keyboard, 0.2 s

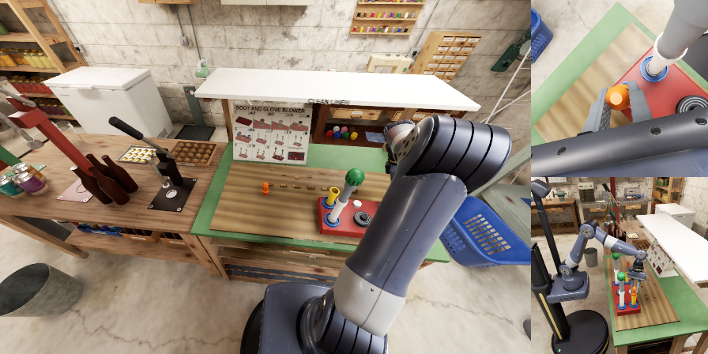R 501 505 409, 40 87 -30, -59 0 -80, 25. Base. Camera 703, 0 73 68, 100 0 0

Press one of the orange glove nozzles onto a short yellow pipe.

> a1 f1 s1 x25
